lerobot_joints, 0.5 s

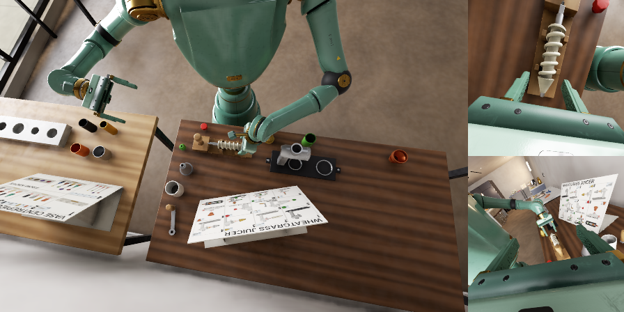R joints -31 43 48 115 -78 101 -90, 280 -364 333, 37 91 -18, 89 -41 -21, 110. L joints 56 22 -83 93 -135 81 -59, 377 1 71, -9 -33 -94, -97 24 1, 62. Torso joints 457. Base. Camera 691 -20 949, -29 -2 -96, 10 99 -5
{"right_j1.pos": -30.8, "right_j2.pos": 42.7, "right_j3.pos": 48.0, "right_j4.pos": 115.1, "right_j5.pos": -78.5, "right_j6.pos": 101.2, "right_j7.pos": -89.7, "right_grip.pos": 100, "left_j1.pos": 55.7, "left_j2.pos": 21.9, "left_j3.pos": -83.0, "left_j4.pos": 92.9, "left_j5.pos": -135.1, "left_j6.pos": 80.6, "left_j7.pos": -59.2, "left_grip.pos": 56, "t1.pos": 457.2, "forward.pos": 0.0, "left.pos": 0.0, "turn_left.pos": 0.0}

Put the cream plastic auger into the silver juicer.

{"right_j1.pos": -30.8, "right_j2.pos": 42.7, "right_j3.pos": 48.0, "right_j4.pos": 115.1, "right_j5.pos": -78.5, "right_j6.pos": 101.2, "right_j7.pos": -89.8, "right_grip.pos": 100, "left_j1.pos": 53.4, "left_j2.pos": 20.5, "left_j3.pos": -83.8, "left_j4.pos": 89.1, "left_j5.pos": -135.6, "left_j6.pos": 77.4, "left_j7.pos": -60.0, "left_grip.pos": 56, "t1.pos": 457.2, "forward.pos": 0.0, "left.pos": 0.0, "turn_left.pos": 0.0}
